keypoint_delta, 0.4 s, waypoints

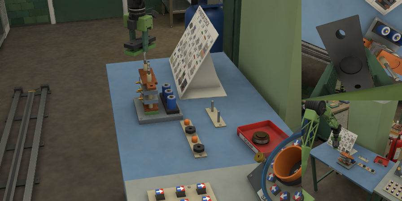R -73 594 1576, 0 100 -1, 76 0 -65, 52. Base. Camera 793, -2 46 89, 100 5 0

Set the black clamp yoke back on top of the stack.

R510420454496500474503500525
